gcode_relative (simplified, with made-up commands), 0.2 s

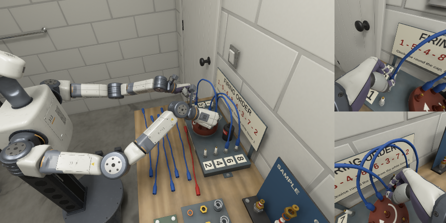R 858 -163 978, 56 49 -67, 66 -76 -1, 1, tips 15 36 123, 16 59 125, 6 45 63, -10 43 56, -22 42 50. L 832 32 946, 49 -54 -68, -76 -65 -3, 1, tips 15 -36 124, 16 -59 125, 7 -45 63, -10 -43 56, -22 -42 51. Base. Camera 546 -713 1580, 11 74 -67, 97 -24 -10

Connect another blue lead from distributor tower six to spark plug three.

T1 G91 G1 X0.9 Y-1.6 Z-14.6 A0.5 B0.2 C-0.5 S0.0
T2 G91 G1 X-0.3 Y0.3 Z-13.8 A0.7 B0.0 C0.0 S0.6
